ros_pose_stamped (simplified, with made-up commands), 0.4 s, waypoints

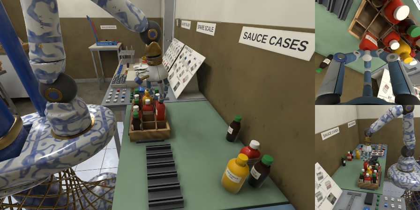R 419 -75 167, 14 -4 -99, 20 98 -1, 18, tips 0 -18 146, 14 8 146, -15 9 146. Base. Camera 180 -561 465, 36 77 -53, 91 -42 0
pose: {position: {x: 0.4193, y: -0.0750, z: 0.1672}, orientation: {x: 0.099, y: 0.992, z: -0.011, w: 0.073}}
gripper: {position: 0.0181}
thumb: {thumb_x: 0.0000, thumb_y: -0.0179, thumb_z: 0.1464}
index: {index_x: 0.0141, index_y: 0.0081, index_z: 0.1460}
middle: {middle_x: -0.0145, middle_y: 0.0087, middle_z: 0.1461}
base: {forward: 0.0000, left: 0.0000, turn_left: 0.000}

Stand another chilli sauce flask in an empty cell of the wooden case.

pose: {position: {x: 0.4191, y: -0.0755, z: 0.1286}, orientation: {x: 0.094, y: 0.993, z: -0.008, w: 0.070}}
gripper: {position: 0.0042}
thumb: {thumb_x: 0.0000, thumb_y: -0.0050, thumb_z: 0.1405}
index: {index_x: -0.0006, index_y: -0.0007, index_z: 0.1374}
middle: {middle_x: 0.0003, middle_y: -0.0011, middle_z: 0.1373}
base: {forward: 0.0001, left: -0.0005, turn_left: 0.000}
